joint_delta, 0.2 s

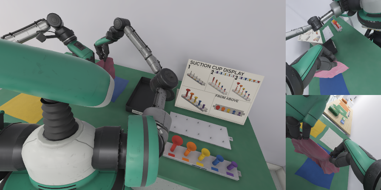R joints 110 23 -64 70 101 -84 -21, 585 -8 234, -1 1 -100, 31 95 1, 0, tips 15 37 124, 23 49 125, 5 48 126, -13 47 122, -28 49 109. L joints 121 40 -78 95 134 -85 -45, 436 43 239, 0 0 -100, 32 95 0, 0, tips 14 -39 125, 22 -52 126, 4 -52 126, -13 -47 122, -28 -49 109. Torso joints 161. Base. Camera -119 -159 619, 74 -11 -67, -4 -99 11

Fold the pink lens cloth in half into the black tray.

R506523516495511471471500t502517494i497490496m500496497r500500500l500500500 L510451507471496505524500t503478492i498512495m500505498r500499500l500500500 B500500500
